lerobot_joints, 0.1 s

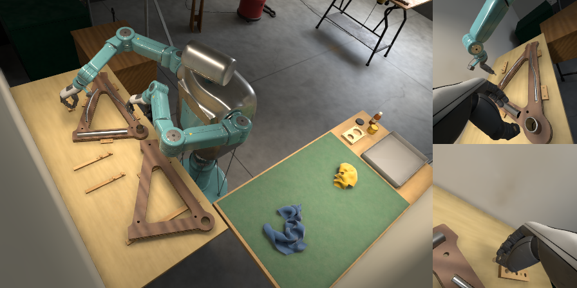R joints 103 64 -104 95 57 -61 65, 581 -418 102, 0 -1 -100, 92 -40 1, 0, tips 16 40 124, 21 51 125, 4 57 125. L joints 102 -6 -87 108 60 -77 69, 335 -175 172, 0 1 -100, -65 76 0, 48, tips 15 -15 124, 21 -78 125, 4 -79 125. Torso joints 289. Base. Camera 750 742 1275, -46 -41 -79, -80 58 16
{"right_j1.pos": 103.0, "right_j2.pos": 64.3, "right_j3.pos": -104.2, "right_j4.pos": 94.7, "right_j5.pos": 56.9, "right_j6.pos": -60.8, "right_j7.pos": 65.2, "right_grip.pos": 0, "right_thumb_x.pos": 15.9, "right_thumb_y.pos": 40.3, "right_thumb_z.pos": 123.5, "right_index_x.pos": 21.1, "right_index_y.pos": 51.2, "right_index_z.pos": 124.6, "right_middle_x.pos": 4.3, "right_middle_y.pos": 56.6, "right_middle_z.pos": 125.5, "left_j1.pos": 101.9, "left_j2.pos": -6.5, "left_j3.pos": -86.8, "left_j4.pos": 107.7, "left_j5.pos": 60.3, "left_j6.pos": -77.0, "left_j7.pos": 68.6, "left_grip.pos": 50, "left_thumb_x.pos": 14.9, "left_thumb_y.pos": -14.8, "left_thumb_z.pos": 124.3, "left_index_x.pos": 21.4, "left_index_y.pos": -77.9, "left_index_z.pos": 125.1, "left_middle_x.pos": 3.7, "left_middle_y.pos": -78.5, "left_middle_z.pos": 125.5, "t1.pos": 288.8, "forward.pos": 0.0, "left.pos": 0.0, "turn_left.pos": 0.0}

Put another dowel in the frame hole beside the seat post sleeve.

{"right_j1.pos": 102.4, "right_j2.pos": 59.8, "right_j3.pos": -104.0, "right_j4.pos": 98.9, "right_j5.pos": 54.5, "right_j6.pos": -63.8, "right_j7.pos": 71.2, "right_grip.pos": 0, "right_thumb_x.pos": 15.4, "right_thumb_y.pos": 45.8, "right_thumb_z.pos": 122.0, "right_index_x.pos": 21.1, "right_index_y.pos": 49.7, "right_index_z.pos": 124.2, "right_middle_x.pos": 4.7, "right_middle_y.pos": 50.6, "right_middle_z.pos": 122.6, "left_j1.pos": 102.0, "left_j2.pos": -6.5, "left_j3.pos": -86.7, "left_j4.pos": 107.8, "left_j5.pos": 60.4, "left_j6.pos": -77.1, "left_j7.pos": 68.6, "left_grip.pos": 51, "left_thumb_x.pos": 15.0, "left_thumb_y.pos": -14.9, "left_thumb_z.pos": 124.3, "left_index_x.pos": 21.3, "left_index_y.pos": -77.6, "left_index_z.pos": 125.2, "left_middle_x.pos": 3.7, "left_middle_y.pos": -78.7, "left_middle_z.pos": 125.4, "t1.pos": 287.9, "forward.pos": 0.0, "left.pos": 0.0, "turn_left.pos": 0.0}
